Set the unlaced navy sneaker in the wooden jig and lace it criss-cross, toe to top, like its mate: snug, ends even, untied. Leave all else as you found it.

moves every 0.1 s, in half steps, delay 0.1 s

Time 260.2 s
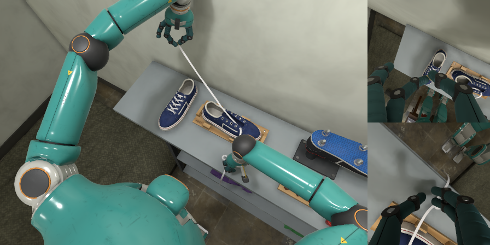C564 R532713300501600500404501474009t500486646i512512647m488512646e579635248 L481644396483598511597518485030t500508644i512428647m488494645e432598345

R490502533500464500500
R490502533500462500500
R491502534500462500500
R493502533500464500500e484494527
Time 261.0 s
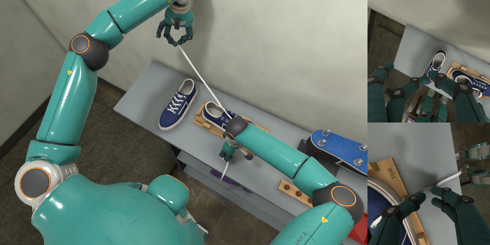C564 R528714315501600500432500426009t500486646i512512647m488512646e571634259 L481644396483598511597518485030t500508644i512428647m488494645e432598345

R493510526500472500500e484506520
R497520521500480500500
R499528513501488502500
R500530504
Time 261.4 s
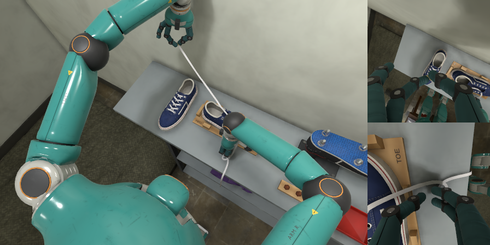C564 R527717319501600499445500417009t500486646i512512647m488512646e568636262 L481644396483598511597518485030t500508644i512428647m488494645e432599345

R499528498502500499500
R498522494
R495512489
R493506481
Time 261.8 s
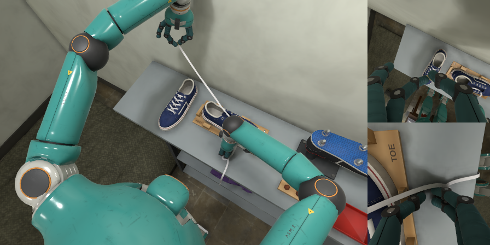C564 R527722318501600500445501416009t500486646i512512647m488512646e568640262 L481644396483598511597518485030t500508644i512428647m488494645e432598345

R489502476
R488500474
R488500474
R488500474
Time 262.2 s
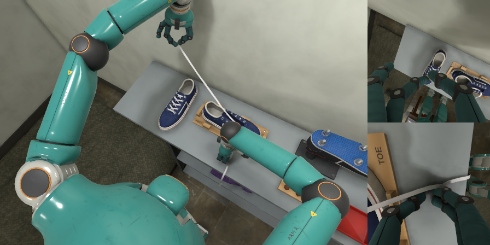C564 R524723313501600500445501416009t500486646i512512647m488512646e569640260 L481644396483598511597518485030t500508644i512428647m488494645e432598345

R490500473
R489500471
R487500473
R487500473
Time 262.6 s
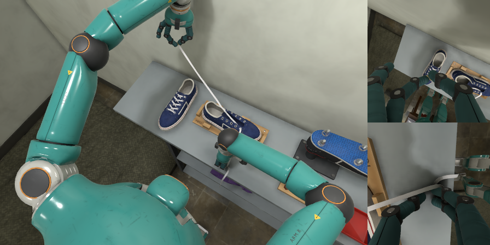C564 R522723307501600500445501416009t500486646i512512647m488512646e571640258 L481644396483598511597518485030t500508644i512428647m488494645e432599345

R489500471
R488500470
R488500470
R488496474
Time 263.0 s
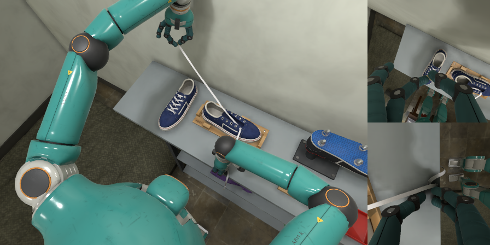C564 R519723301501600500445501416009t500486646i512512647m488512646e573640256 L481644396483598511597518485030t500508644i512428647m488494645e432599345

R492484479
R494474487
R496472493e503476501
R497478495
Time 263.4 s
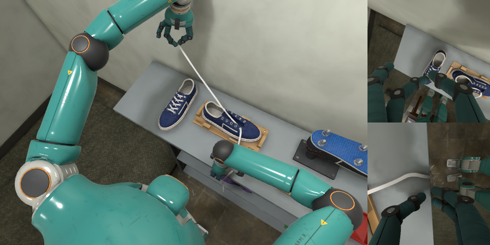C564 R518718298501600501445501416009t500486646i512512647m488512646e574637255 L481644396483598511597518485030t500508644i512428647m488494645e432598345

R499488498
hold
hold
R500498500
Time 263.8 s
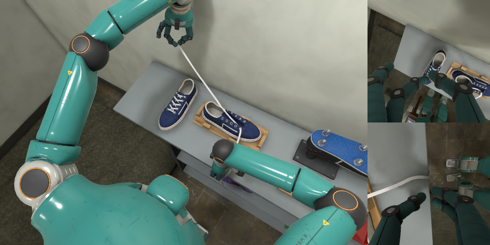C564 R518717297501600500445501416009t500486646i512512647m488512646e574636255 L481644396483598511597518485030t500508644i512428647m488494645e432598345

hold
R500500500
hold
hold
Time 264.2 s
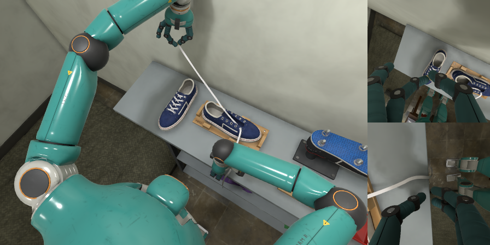C564 R518716297501600500445501416009t500486646i512512647m488512646e574636255 L481644396483598511597518485030t500508644i512428647m488494645e432598345

hold
hold
hold
hold
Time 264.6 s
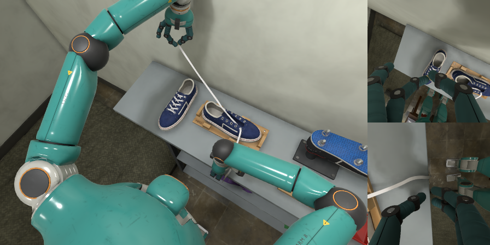C564 R518717297501600500445501416009t500486646i512512647m488512646e574636255 L481644396483598511597518485030t500508644i512428647m488494645e432598345

hold
hold
hold
hold
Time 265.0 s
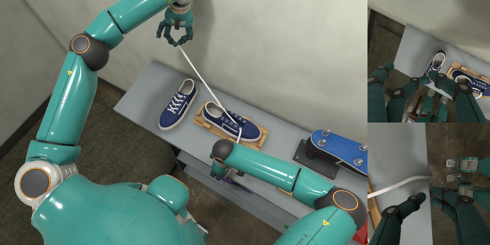C564 R518717297501600500445501416009t500486646i512512647m488512646e574636255 L481644396483598511597518485030t500508644i512428647m488494645e432598345

hold
hold
hold
hold
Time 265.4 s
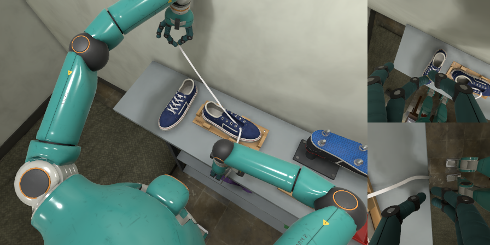C564 R518717297501600500445501416009t500486646i512512647m488512646e574636255 L481644396483598511597518485030t500508644i512428647m488494645e432598345

hold
hold
hold
hold
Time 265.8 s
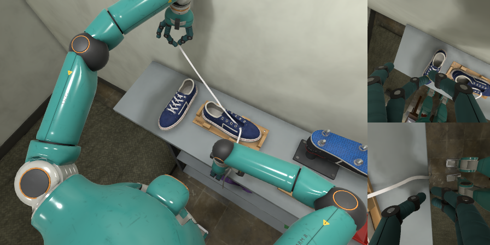C564 R518717297501600500445501416009t500486646i512512647m488512646e574636255 L481644396483598511597518485030t500508644i512428647m488494645e432598345

hold
hold
hold
hold
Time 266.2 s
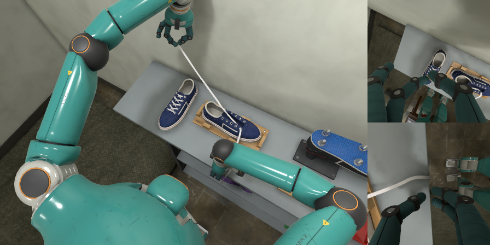C564 R518717297501600500445501416009t500486646i512512647m488512646e574636255 L481644396483598511597518485030t500508644i512428647m488494645e432598345

hold
hold
hold
hold
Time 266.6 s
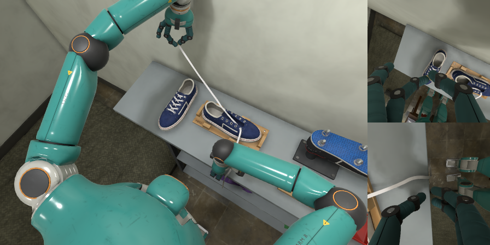C564 R518717297501600500445501416009t500486646i512512647m488512646e574636255 L481644396483598511597518485030t500508644i512428647m488494645e432598345

hold
hold
hold
hold
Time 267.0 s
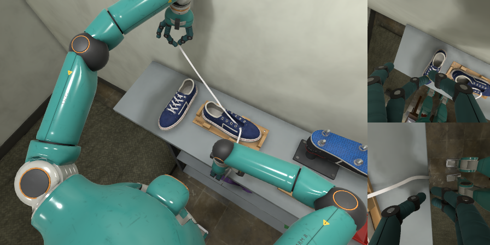C564 R518717297501600500445501416009t500486646i512512647m488512646e574636255 L481644396483598511597518485030t500508644i512428647m488494645e432598345

hold
hold
hold
hold
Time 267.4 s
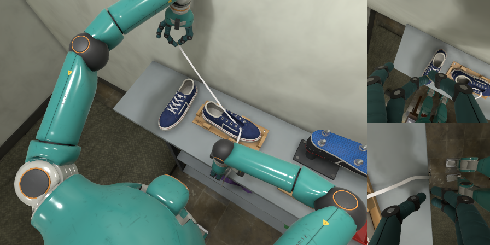C564 R518717297501600500445501416009t500486646i512512647m488512646e574636255 L481644396483598511597518485030t500508644i512428647m488494645e432598345

hold
hold
R506492494 L505492490502498499500
R515480486 L513484475505492497500
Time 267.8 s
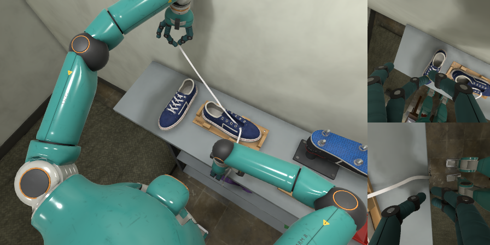C564 R518716297501600500445501416009t500486646i512512647m488512646e574635255 L481644396483598511597518485030t500508644i512428647m488494645e432598345

R529464475 L521470456509484492500
R540450465 L531462440511480488500e477464493
R549438457 L538452426513476487500e482458490
R554434454 L543448418513472487500
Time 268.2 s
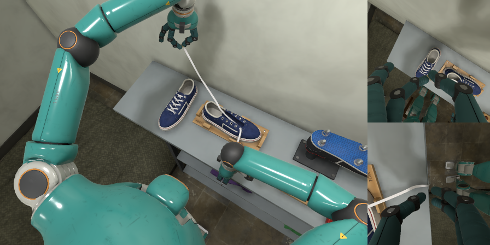C564 R524707291501600501445501416009t500486646i512512647m488512646e579630249 L487637386488598517599512498030t500508644i512428647m488494645e428594344

R553440452498504501500 L543452415514470484500
R551446458499508503500 L543444415515470483500
R545464462498514508500 L541450415514470484500
R540478465498520511500 L541460412511470484500
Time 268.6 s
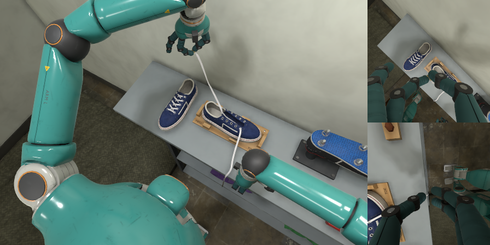C564 R536694280498600501440499420009t500486646i512512647m488512646e588619228 L497624365495596527597498523030t500508644i512428647m488494645e428583340

R536492470499528513500 L537470410507470481500
R532500475499532513500 L535480406503472479500
R530502476497532514500 L531488404500470478500
R532502475498532515500 L529492401499470477500
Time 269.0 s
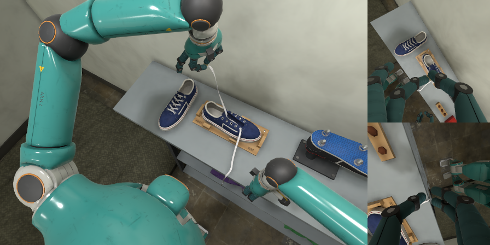C564 R543694274488599501425492435009t500486646i512512647m488512646e590617214 L505619345504595531589483543030t500508644i512428647m488494645e431578336

R532502475498534515500 L528496399498470475500
R531504473498534515500 L529496401497470476500
R531504473500532514500 L527498405496470479500e522474472
R531504473500532514500 L523502409495470482500
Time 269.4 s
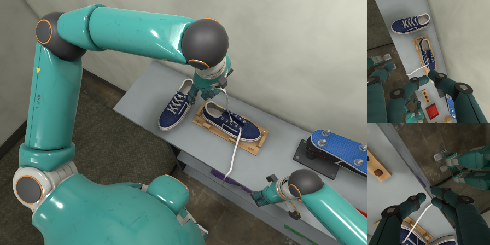C564 R550694269477597504413482455009t500486646i512512647m488512646e590615201 L512618324513594531573469561030t500508644i512428647m488494645e435573331

R531502473498532515500 L514510418493468485500
R531504473498534515500 L506518427488468489500
R532504475500534514500 L500524436484468494500
R532502475500532514500 L495528444482468497500
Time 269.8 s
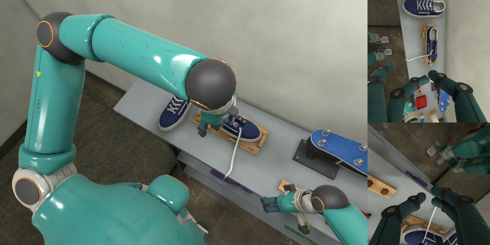C564 R556695263468594511407471478009t500486646i512512647m488512646e587612189 L514622308515595528553469579030t500508644i512428647m488494645e440570326

R531502473498532515500 L492530446480468498500
R528504473498532515500 L490532447480466498500
R525504477499530513500 L490536452481468500500
R522502479500526512500 L491544456482472502500
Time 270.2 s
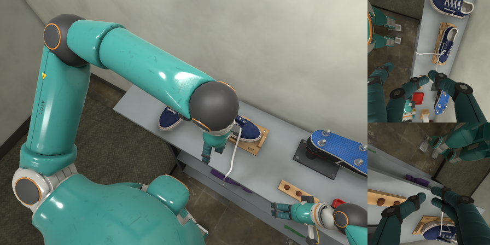C564 R562695258462591518408461500009t500486646i512512647m488512646e584609181 L512629296510598517532481593030t500508644i512428647m488494645e443571325

R518502484499518510500 L492558469482478505500
R512502490499512506500 L492574484479486508500
L492590498479492511500
L491600508479498511500
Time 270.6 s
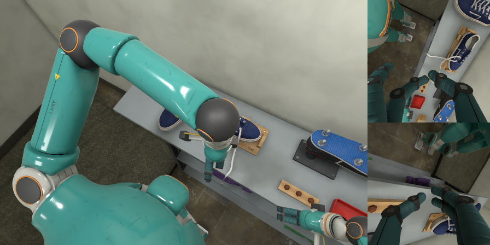C564 R565696255459589522410457510009t500486646i512512647m488512646e583608178 L510645291503600504521496598030t500508644i512428647m488494645e446579330

L490604511480500510500
L491606513481500512500
L491606513480500513500
L491606513480500513500
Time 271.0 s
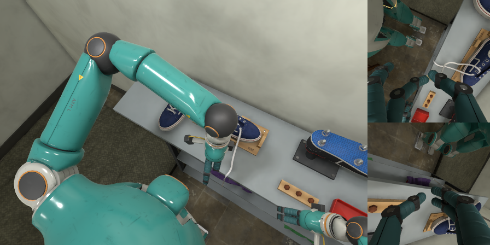C564 R565695255460589522410457510009t500486646i512512647m488512646e583608178 L508668293494599488521513597030t500508644i512428647m488494645e449595337

L489606509483500511500
L487606506487500509500
L486606500492500505500
L485606495
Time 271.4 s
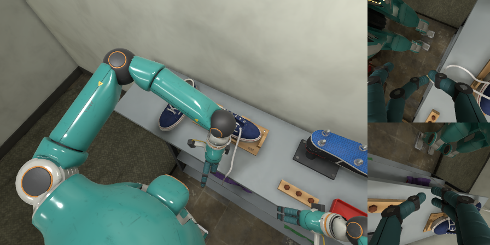C564 R565695255460589522410457510009t500486646i512512647m488512646e583608178 L505691294487597478519524595030t500508644i512428647m488494645e450612341

L482604490
L481604489
L481600489501500497500
L480596491502500496500e506548494
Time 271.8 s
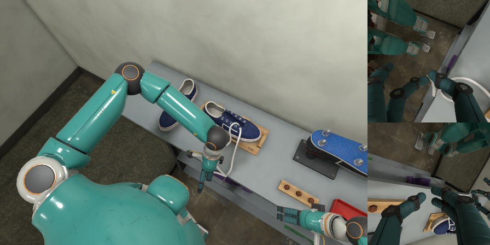C564 R565695255460589522410457510009t500486646i512512647m488512646e583608178 L501713292487597478519524595030t500508644i512428647m488494645e452625340

L482584495
L487572499502500499500
L489560502
L492548505
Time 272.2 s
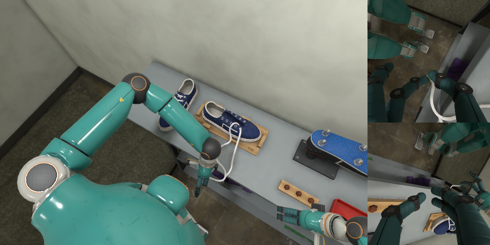C564 R565696255460589522410457510009t500486646i512512647m488512646e583608178 L498730291488597479520523595030t500508644i512428647m488494645e452634339

L493532504
L494520502
L498510501
hold
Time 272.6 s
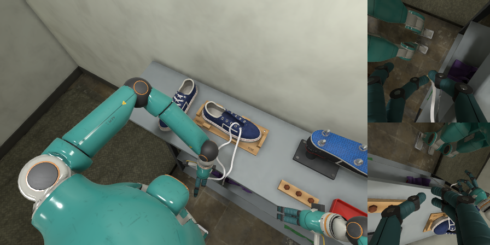C564 R565695255460589522410457510009t500486646i512512647m488512646e583608178 L497735292488597479520523595030t500508644i512428647m488494645e452637339

hold
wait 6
Lt500504499m500495500
hold
Lt500505500m500495501
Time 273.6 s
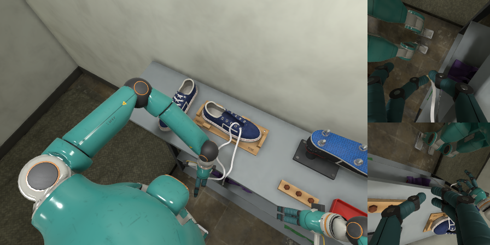C564 R565695255460589522410457510009t500486646i512512647m488512646e583608178 L497735292488597479520523595032t500509644i512428647m488492645e452638339

Lt500506500m500494501
Lt500507501
Lt500507501
Lt500508501
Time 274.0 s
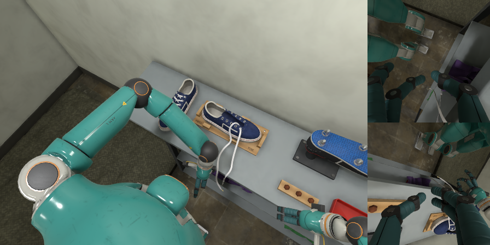C564 R565695255460589522410457510009t500486646i512512647m488512646e583608178 L497735291488597479520523595040t500514644i512428647m488486646e452638339

Lt500508501
Lt500509502
Lt500509502
R501500502 Lt500510502
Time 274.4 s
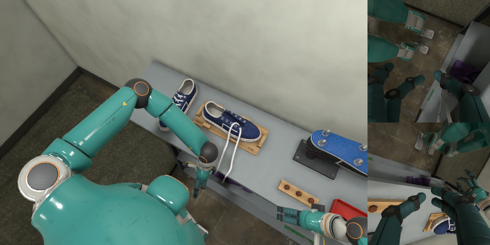C564 R565695255460589522410457509009t500486646i512512647m488512646e583608178 L497735291488597479520523595044t500518645i512428647m488485646e452638338

L504498510
Lt500507500
Lt500505499
Lt500504498
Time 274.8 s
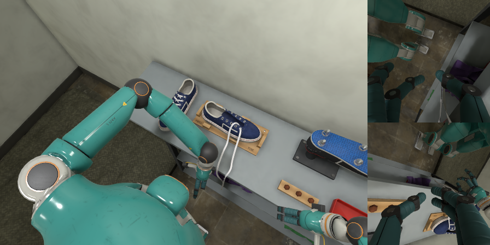C564 R565695255460589522410457509009t500486646i512512647m488512646e583608178 L497735291488597479520523595047t500521645i512428647m488485646e452638338

Lt500504498
L506492513t500505499
L507484515t500508501
L509472518t500511502
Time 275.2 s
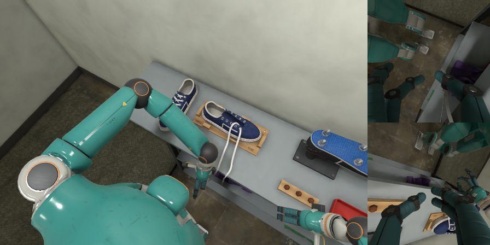C564 R565695255460589522410457509009t500486646i512512647m488512646e583608178 L496734290488597479520523595046t500519643i512428647m488485646e452637339

L511462521t500512503
L502450515t500512502
L499436513t500510501
L499422517502500499500t500505500
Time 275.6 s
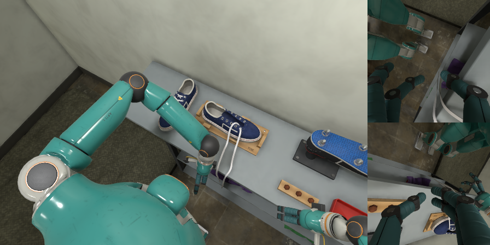C564 R565696256460589522410457510009t500486646i512512647m488512646e583608178 L498723295488597479520522595060t500534646i512428647m488485646e450629341

L500416526t500500499
L502416541502498496500
L507424555503496493500
L511432566504494491500
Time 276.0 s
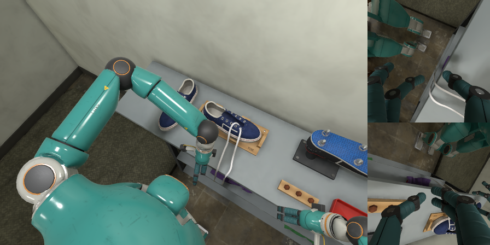C564 R565695255460589522410457510009t500486646i512512647m488512646e583608178 L498706303492598481519520596060t500534645i512428647m488485646e443618345

L517438575504492491500
L519448583505492490500
L520460587504492488500
L520472591506492487500
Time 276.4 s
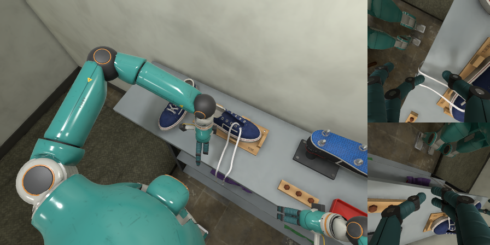C564 R565695255460589522410457510009t500486646i512512647m488512646e583608178 L502694320501599484515516598060t500534645i512428647m488485646e434612348

L521482596506492487500e471494507
L522488598505490485500e477498505
L523490599505490485500
L522492598506490484500
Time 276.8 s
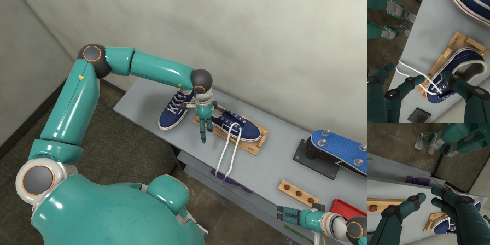C564 R565695255460589522410457510009t500486646i512512647m488512646e583608178 L506691339511599488510511599060t500534645i512428647m488485646e429611349

L520490599506490484500
L522490598505492485500
L524490596505492485500
L521492589506492487500
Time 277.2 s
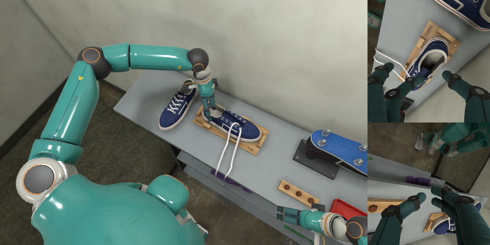C564 R565695255460589522410457510009t500486646i512512647m488512646e583608178 L511689360522597492504507600060t500534645i512428647m488485646e427614350

L516492577506492487500
L512494556504494491500
L509496537503496493500
L506498517
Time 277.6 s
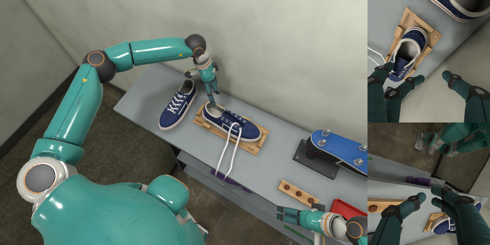C564 R565695255460589522410457510009t500486646i512512647m488512646e583608178 L514687376531595496500504600060t500534645i512428647m488485646e429618349

hold
hold
hold
Rt500497499i500494498m500503500
hold
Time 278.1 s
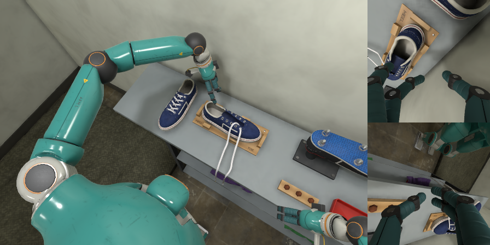C564 R565695255460589522410457510009t500486646i512512647m488512646e583608178 L515687377531595497499503600060t500534645i512428647m488485646e429618349

Ri500494498
Rt500496500i500494498m500503500
Rt500495500i500494497m500503500
Rt500495500i500494497m500503500
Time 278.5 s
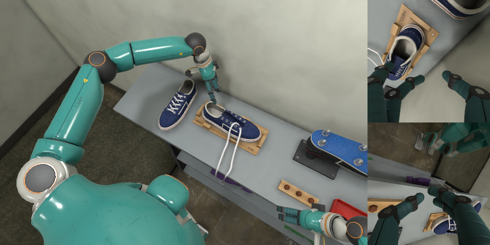C564 R565695255460589522410457510012t500481645i512504644m488516646e583608178 L515687377531595497499503600060t500534645i512428647m488485646e429618349

Rt500495500i500494497m500504500
Rt500494500i500494497m500504500
Rt500494500m500504500
Rt500494501i500497498m500504501
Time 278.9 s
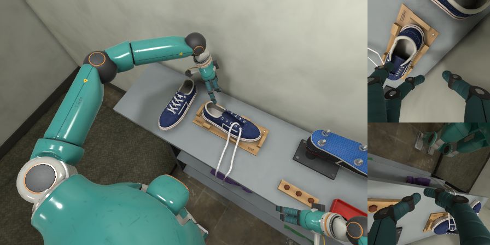C564 R565695255460589522410457510017t500475645i512498640m488520646e583608178 L515687377531595497499503600060t500534645i512428647m488485646e429618349

Rt500494500i500498498m500505500
Rt500494500
Rt500495500i500499498m500504500
Ri500499498m500505500
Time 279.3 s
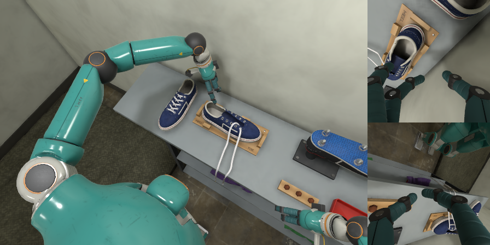C564 R565695255460589522410457510025t500468645i512496638m488525646e583608178 L515687377531595497499503600060t500534645i512428647m488485646e429618349

Ri500499498m500505500
Ri500498498m500505500
Ri500498498m500505500
Rm500505500
Ri500499498m500505500
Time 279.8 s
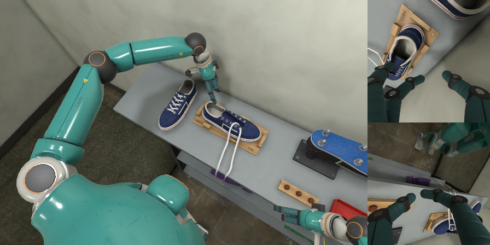C564 R565695255460589522410457510029t500467646i512494636m488531647e583608178 L515687377531595497499503600060t500534645i512428647m488485646e429618349

Ri500499498m500505500
Rm500505500
Ri500499499
Rm500502500
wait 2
R489508502 L505500497501504502500
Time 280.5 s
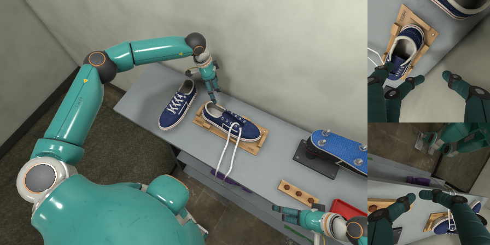C564 R565695255460589522410457510031t500467646i512492633m488537646e583608178 L515687377531595497499503600060t500534645i512428647m488485646e429618349

R478516507500502500500 L512502490503510501500
R462530510502504499500 L526504481507518500500
R446540516502504499500 L536506475510524501500
R434550519502506499500e516528537 L542506469513530501500
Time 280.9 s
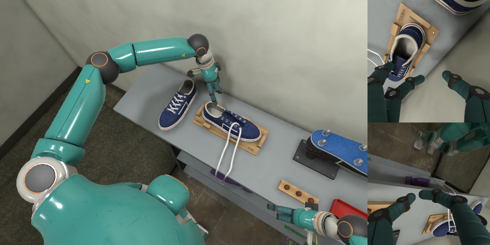C564 R559700257461589523410457511031t500467646i512492633m488537646e585611181 L519688374530595497509500600060t500534645i512428647m488485646e434619348

R426558521502506499500 L545508467515532502500
R421560522503506498500 L547508465515534502500
R421560522503508498500 L547506465515534502500
R427562520505508497500 L548508464514534500500
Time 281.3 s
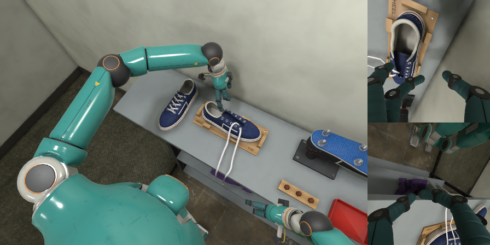C564 R543713262462589526410458514031t500467646i512492633m488537646e589621191 L528690367528596500533490594060t500534645i512428647m488485646e443620345

R435566518506510494500 L547510465514534500500
R448576514510512489500e495606518 L542510469513530501500
R461582513514516484500e481622496 L535514473513526501500
R474588512518520479500 L527520478507518500500
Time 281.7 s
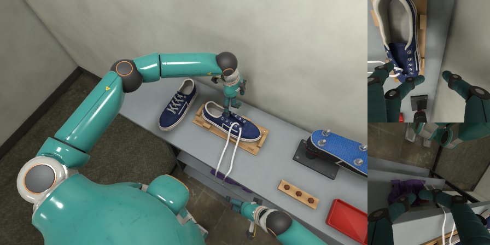C564 R530728266470589533409462518031t500467646i512492633m488537646e588643197 L538692360528596503554481582060t500534645i512428647m488485646e451621340

R484588512521520477500 L519522488504510500500
R486576519523518481500 L512526492
R488558529527516483500 L508520495
R488536541529514486500 L510514494
